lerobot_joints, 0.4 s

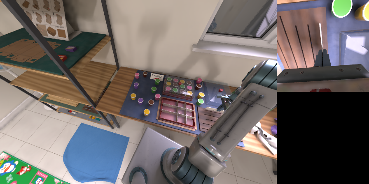R joints 10 42 -17 98 16 42 42, 558 -206 74, 0 -1 -100, 97 23 0, 1. Torso joints 502. Base. Camera -12 185 724, 52 29 -81, 48 -88 0
{"j1.pos": 10.3, "j2.pos": 41.9, "j3.pos": -16.6, "j4.pos": 97.8, "j5.pos": 15.9, "j6.pos": 42.2, "j7.pos": 42.0, "grip.pos": 1, "t1.pos": 501.7, "forward.pos": 0.0, "left.pos": 0.0, "turn_left.pos": 0.0}

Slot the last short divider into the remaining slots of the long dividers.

{"j1.pos": 7.3, "j2.pos": 34.1, "j3.pos": -15.3, "j4.pos": 104.3, "j5.pos": 12.0, "j6.pos": 42.7, "j7.pos": 37.0, "grip.pos": 0, "t1.pos": 501.6, "forward.pos": 0.0, "left.pos": 0.0, "turn_left.pos": 0.0}
